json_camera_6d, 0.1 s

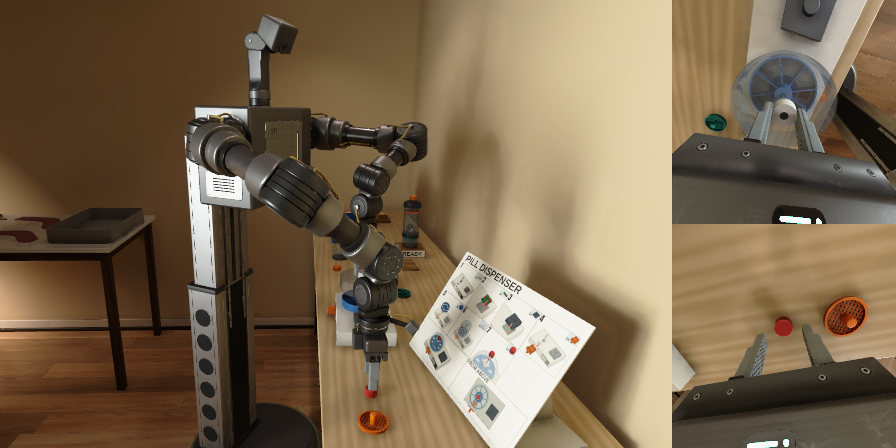R 80 343 961, -2 96 26, 7 26 -96, 50. L 84 145 1298, -3 96 26, -100 -1 -7, 32. Base. Camera 630, 2 -96 -26
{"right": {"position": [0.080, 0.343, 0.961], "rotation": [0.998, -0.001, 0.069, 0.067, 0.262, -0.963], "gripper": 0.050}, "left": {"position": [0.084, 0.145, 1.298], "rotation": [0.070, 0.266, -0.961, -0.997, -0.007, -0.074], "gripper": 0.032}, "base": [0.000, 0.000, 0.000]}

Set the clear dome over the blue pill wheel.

{"right": {"position": [0.080, 0.343, 0.961], "rotation": [0.998, -0.001, 0.069, 0.067, 0.262, -0.963], "gripper": 0.050}, "left": {"position": [0.083, 0.168, 1.305], "rotation": [0.069, 0.264, -0.962, -0.997, -0.006, -0.073], "gripper": 0.024}, "base": [0.000, 0.000, 0.000]}
